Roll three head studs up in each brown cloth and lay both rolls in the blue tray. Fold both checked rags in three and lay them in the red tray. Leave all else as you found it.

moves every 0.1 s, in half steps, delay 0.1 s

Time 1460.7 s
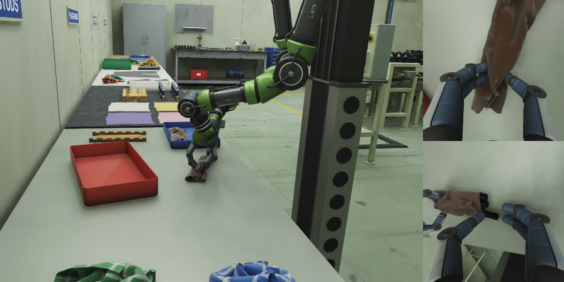C517 R500618605491587451516550585029t500476645i512523647m488523647e577528635 L491618564485597518599515501021t500520646i512482646m488482647e560529536

R499500485
R497498484
R495498484
R494498485
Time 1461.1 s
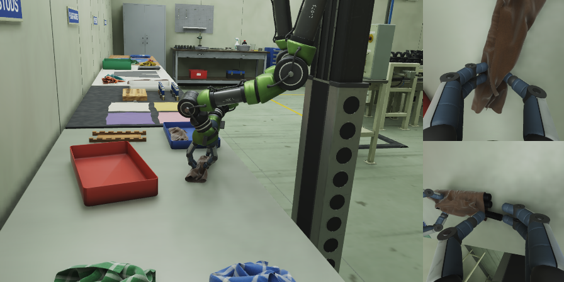C517 R500618603491587451516549585029t500476645i512523647m488523647e577528636 L491618564486597518599515501021t500520646i512482646m488482647e560529536

R494498485
R494500485
R492500485
R492500485m500498500
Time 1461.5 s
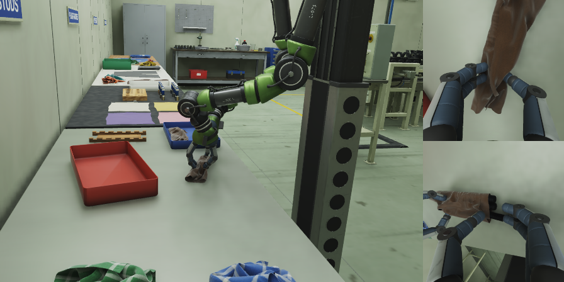C517 R498618601491587451516549585030t500476645i512523647m488524647e576528638 L491618564485597518599515501021t500520646i512482646m488482647e560529536

R494500485
R494500485
R496500486
R498498487
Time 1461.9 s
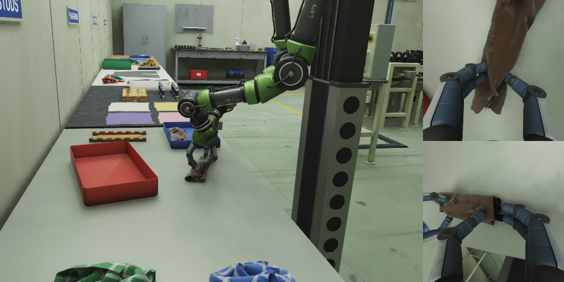C517 R497618598491587451516549585029t500476645i512523647m488523647e575529639 L491618564485597518599515501021t500520646i512482646m488482647e560529536

R498498487
R497498489
R499500489m500498499
R501500492
